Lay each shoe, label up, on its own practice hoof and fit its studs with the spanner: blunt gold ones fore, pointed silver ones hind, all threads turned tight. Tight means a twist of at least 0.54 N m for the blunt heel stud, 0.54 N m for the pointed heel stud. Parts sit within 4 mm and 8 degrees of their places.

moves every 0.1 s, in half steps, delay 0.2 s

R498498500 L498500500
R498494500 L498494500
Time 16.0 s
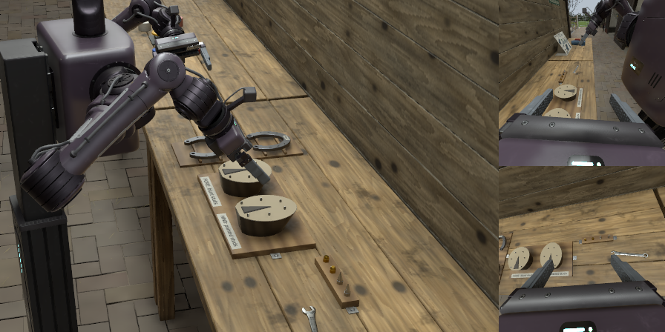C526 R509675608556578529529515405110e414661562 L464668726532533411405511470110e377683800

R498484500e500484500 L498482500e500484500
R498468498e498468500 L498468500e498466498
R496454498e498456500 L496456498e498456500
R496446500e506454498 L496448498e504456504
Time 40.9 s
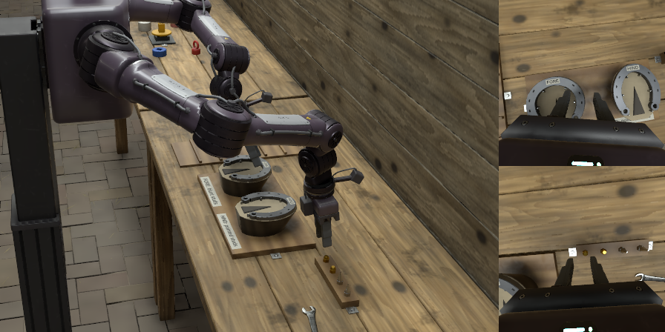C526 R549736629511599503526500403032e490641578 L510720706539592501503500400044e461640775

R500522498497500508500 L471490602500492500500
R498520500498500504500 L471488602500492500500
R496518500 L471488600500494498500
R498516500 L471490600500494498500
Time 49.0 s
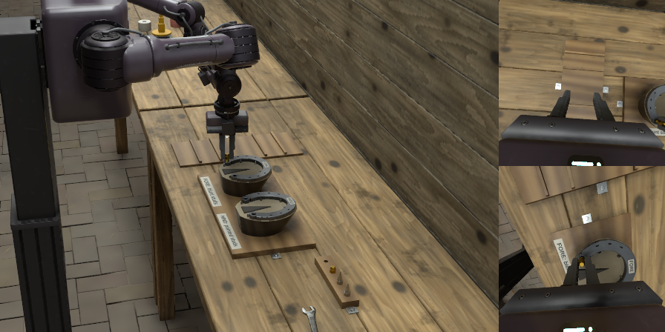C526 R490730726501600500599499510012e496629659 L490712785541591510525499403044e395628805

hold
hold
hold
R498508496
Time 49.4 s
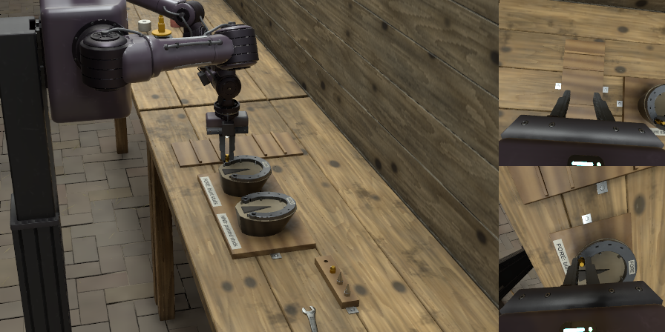C526 R490731725501600500599499510012e495629659 L490712784541590510525499403044e395628805

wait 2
R498508496500544500500
R496506496500590500500
R496506496500606500500
R496506496502608500500
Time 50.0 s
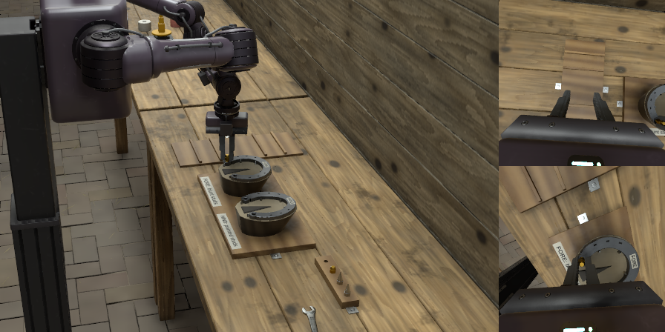C526 R490731725501600500599499488012e496630659 L490713785541591510525499403044e395628805

R496506496502608500500
R496506496500608500500e494516504
R496506498500608500500e494506506
R496506498500608500500e496502502
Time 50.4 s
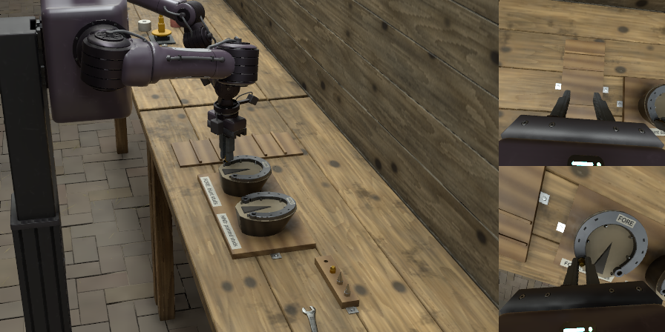C526 R489731726501600500559499419012e496637656 L490712785541591510525499403044e395628805

R496504498502608500500e498502502
R496504498502608500500e498506500
R496504498502608500500e496508506
R498504498500608500500e496506502
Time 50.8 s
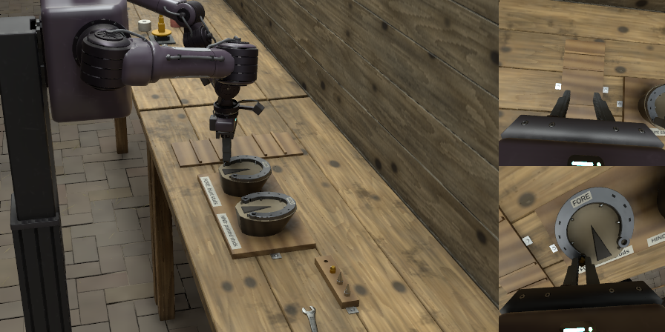C526 R489731726501600500482500402012e496637657 L490712785541591510525499403044e395628805

R498504498500608500500e496504502
R498504498502606500500e498504502
R498504498502606500500e498502502
R498502498502608500500e498498504
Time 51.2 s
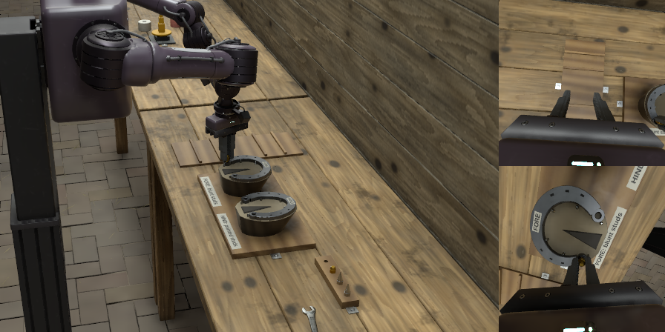C526 R490731726501600499416500445012e495638657 L490712785541591510525499403044e395628805

R498502498502608500500e498504502
R498502498502608500500e498504502
R498502498502608500500
R498502498502600500500e496518502
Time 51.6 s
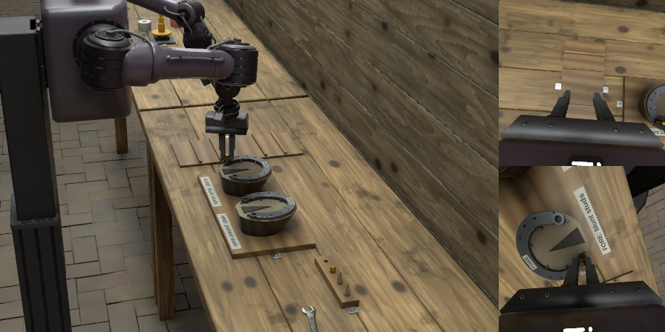C526 R490731726501600500403501523012e496638657 L490713785541591510525499403044e395628805

R498502498502564500500
R498502498500524500500
hold
hold
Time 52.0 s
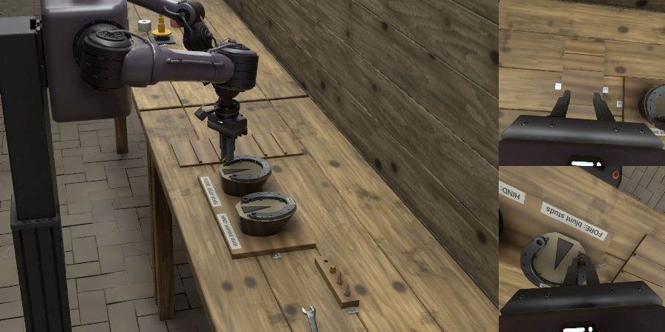C526 R490731726501600500431501573012e495640656 L490712784541591510525499403044e395628805

R498502498502500500514
hold
hold
hold
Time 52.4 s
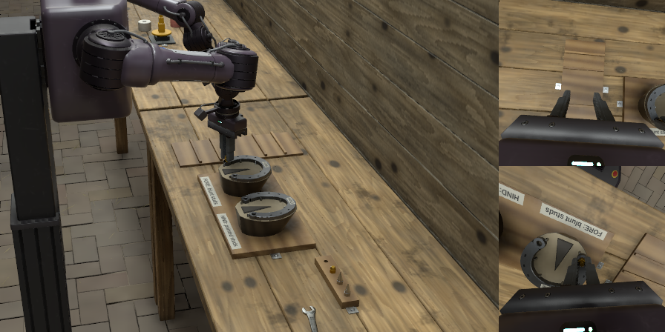C526 R490731726501600500432501573012e495640656 L490712785541591510525499403044e395628805

hold
R500498498500500500500
R500498496500492500500
R498498496500456500500e499470514
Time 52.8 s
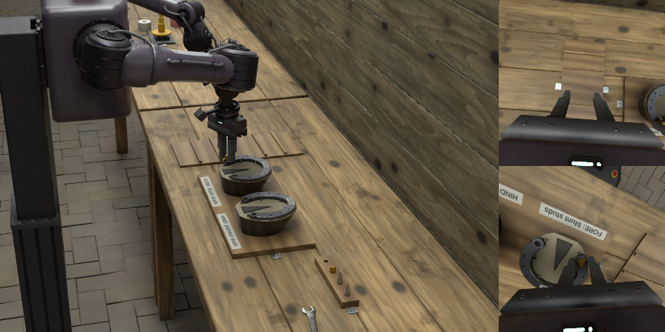C526 R490732726500600500432500573026e495641656 L490713785541591510525499403044e395628805

R496498496500416500500
R498496496500398500500e499462514
R498498496500396500500
R498498496500394500500
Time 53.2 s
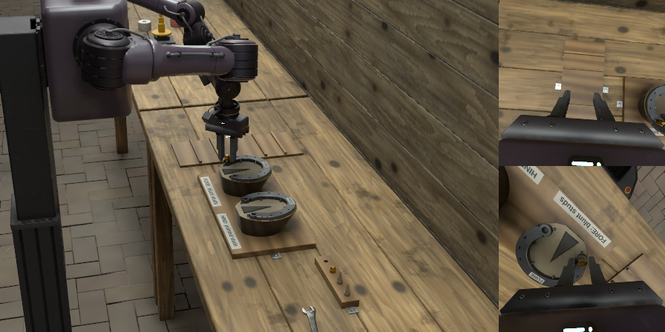C526 R489732726500600500407501537026e496636657 L490712785541591510525499403044e395628805

R498498496500394500500
R500498498500396500500
R498498498498396500500
R498498498498394500500
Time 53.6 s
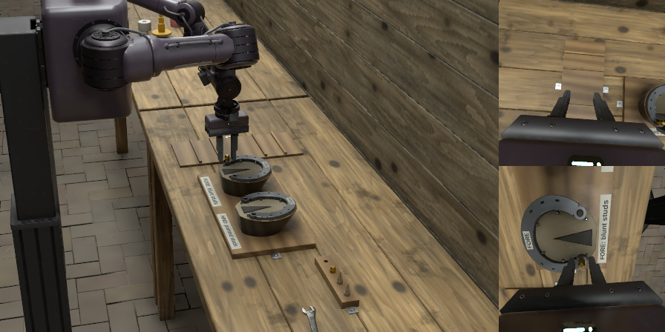C526 R490731726500600500409500459026e495629659 L490712785541591510525499403044e395628805

R498498496500394500500e495478510
R498498496500394500500e496490506
R500498496500396500500e500502502
R500498496500396502500e500508500
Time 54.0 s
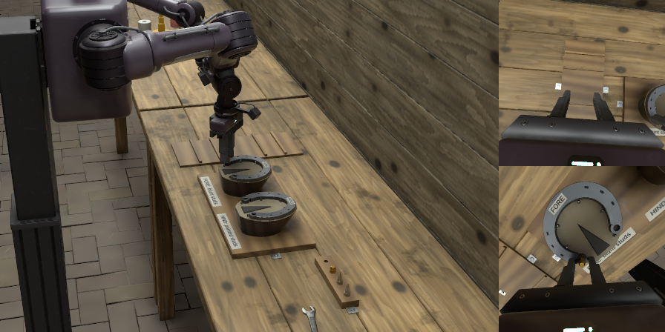C526 R489731726500600500466500406026e494623662 L490712785541591510525499403044e395628805

R500498498500394500500e500504502
R498498498500394500500e496498506
R498498498500394500500e498500504
R498498498500396500500e498508502
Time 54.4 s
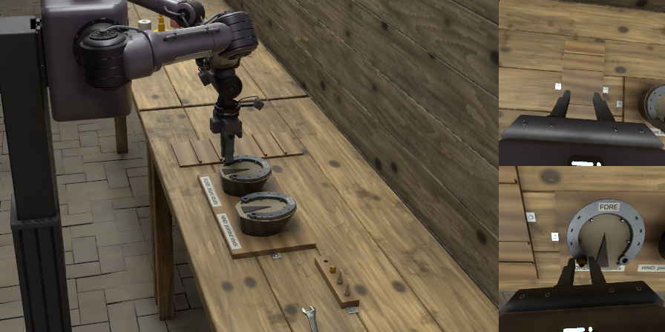C526 R490731726500600500545500411026e494623661 L490713784541591510525499403044e395628805

R498498496500396500500e498504502
R500498496500394500500e498498504
R500498496500394500500e500502502
R498498498500396500500e500506502
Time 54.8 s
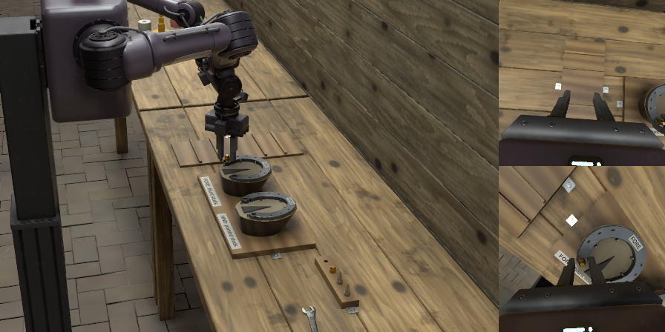C526 R490731726500600500595500470026e494623662 L490713785541591510525499403044e395628805

R498498498500394500500e498500504
R498498498500394500500e494500506
R498498496498394500500e496502506
R498498496498394500500e496502506
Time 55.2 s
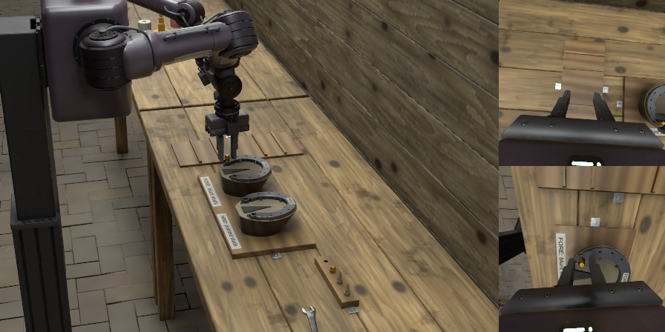C526 R490731726500600500588500548026e494622661 L490712785541591510525499403044e395628805

R498498498500402500500e498498504
R498498498500440500500
R500498496500480500500
hold
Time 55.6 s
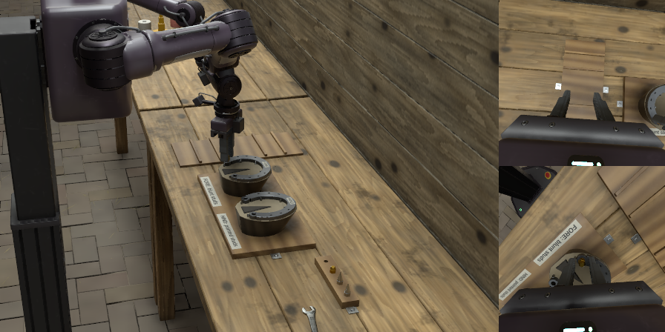C526 R489731726501600500533500595026e494622662 L490713785541591510525499403044e395628805

hold
R498500498500500500474
hold
hold
hold
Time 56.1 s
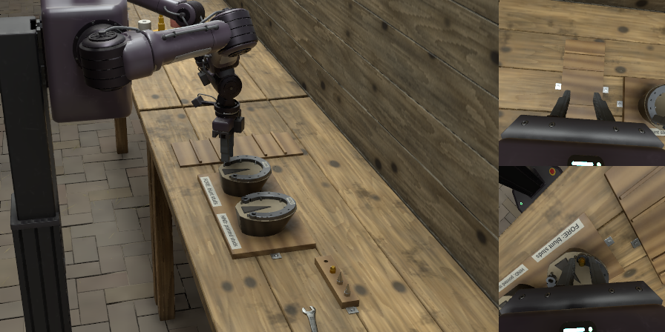C526 R490731726501600500529500596026e494622662 L490712785541591510525499403044e395628805

hold
hold
R498498496500508500500
R498498496500544500500
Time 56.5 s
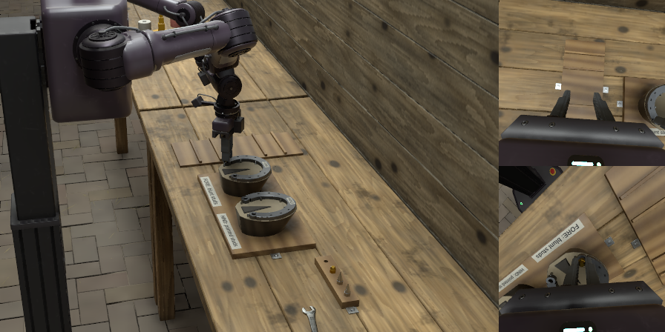C526 R490731726501600499529500596012e493622662 L490712785541591510525499403044e395628805

R498498498502584500500
R498498498502602500500
R498498496502606500500
R498498496502606500500
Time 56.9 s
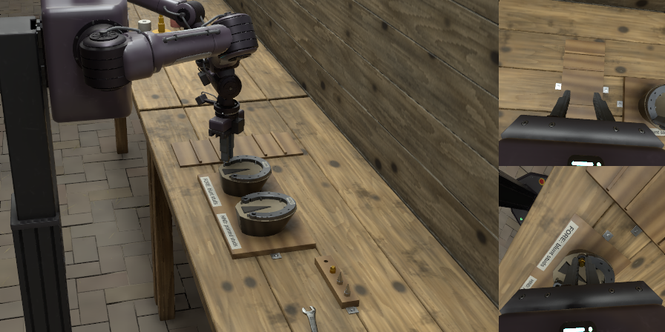C526 R490731726500600500559500581012e494625661 L490713785541591510525499403044e395628805

R498498498500604500500
R498498498500604500500
R498498496502604500500
R498498496500606500500
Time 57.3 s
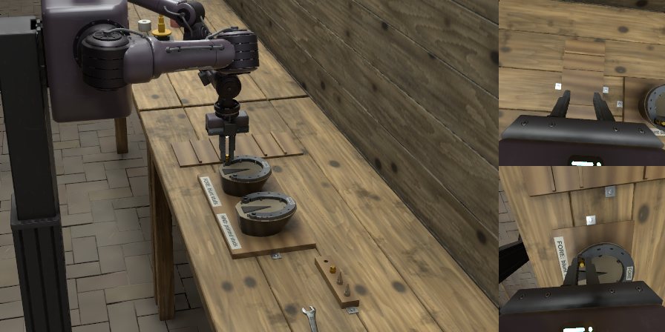C526 R490731726500600499599500514012e496632658 L490712785541591510525499403044e395628805

R498498496500606500500e496512502
R498498496500606498500e496498506
R498498496500606498500e496502506
R498498496500604500500e498498504
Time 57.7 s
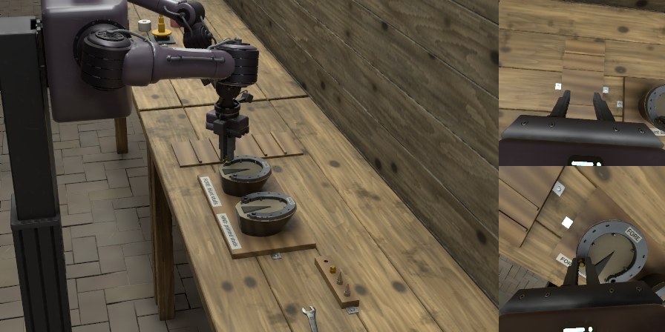C526 R490731726500600500579500438012e496638656 L490712785541591510525499403044e395628805

R498498498502604500500e498498504
R498498498500606498500e496500504
R498498498500606500500e496498506
R498498498500604500500e496502506
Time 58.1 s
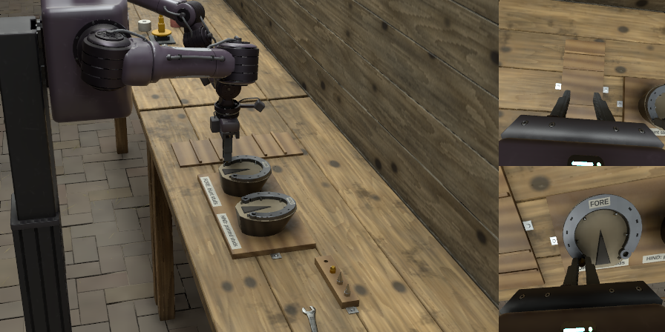C526 R490731726500600500520500402012e496637656 L490713785541591510525499403044e395628805

R498498498500606500500e496500506
R498498496502606498500
R498498496502606498500e498504504
R498498496500604500500e498498502
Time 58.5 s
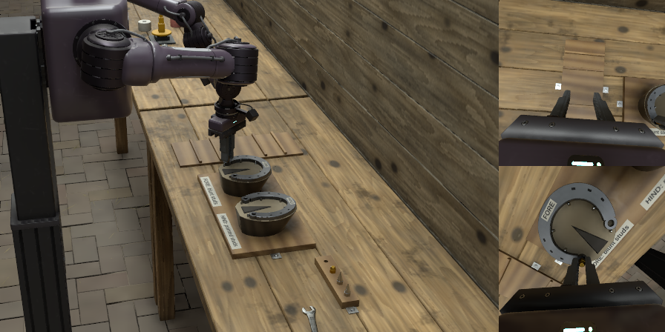C526 R490731726500600499435500424012e496637657 L490712785541591510525499403044e395628805

R498498498500604500500e496500506
R498498498502606500500e498498506
R498498498502606500500e498500504
R498498498500606500500e496498506
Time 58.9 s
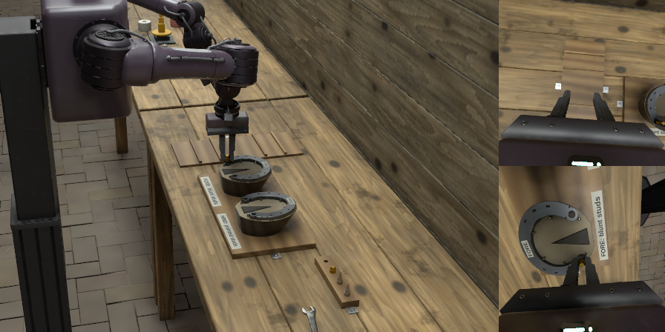C526 R490731726500600499400500494012e496638656 L490713785541591510525499403044e395628805

R498498496500598500500
R498498496502560500500
R498498496500520500500
hold
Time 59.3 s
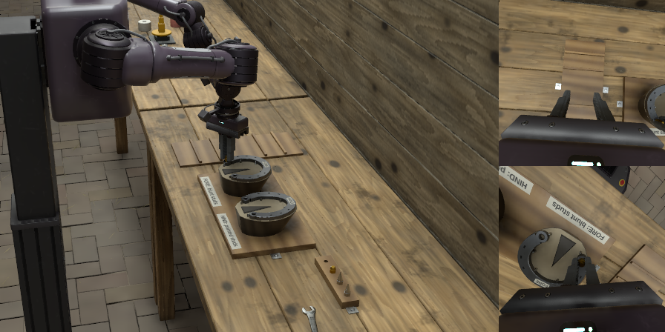C526 R490731726500600499425500566012e496639656 L490712785541591510525499403044e395628805

hold
R498498498500500500514
hold
hold
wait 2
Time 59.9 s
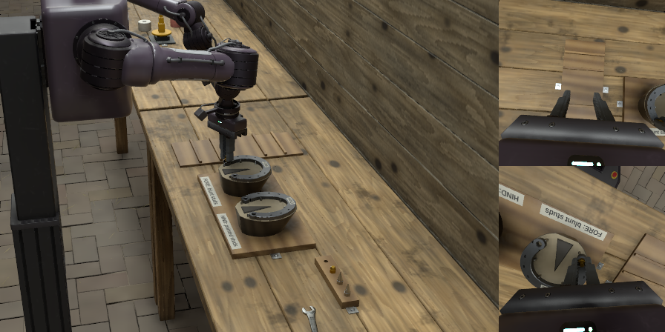C526 R489731726500600499432500573012e495639656 L490712785541591510525499403044e395628805

R500498496
R500498496500494500500e500488502
R500498496500456500500
R498498498500414500500
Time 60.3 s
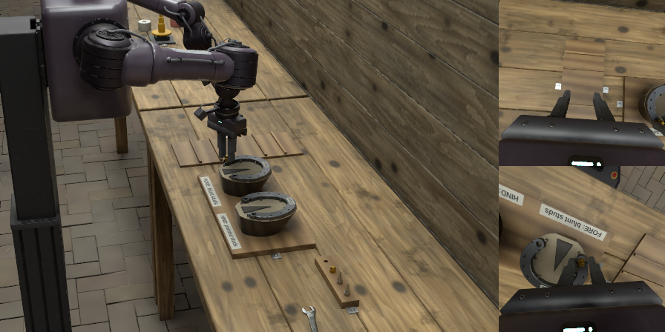C526 R489731726500600499432500573026e495639656 L490713785541591510525499403044e395628805

R498498498500398500500
R498498498500396500500
R498498496500394500500e495464516
R498498496500394500500
